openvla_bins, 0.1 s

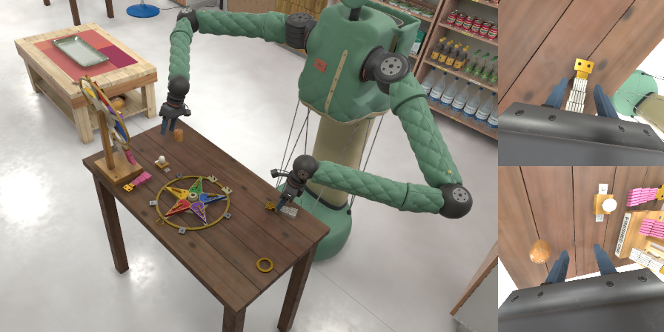R -349 -153 1713, -32 81 50, -47 32 -82, 47. L 122 136 1531, -35 64 68, 30 -61 73, 49. Base. Camera 1159, 8 -74 -66

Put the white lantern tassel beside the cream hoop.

128 128 128 128 128 128 109 128 129 129 128 128 128 114 128 128 128
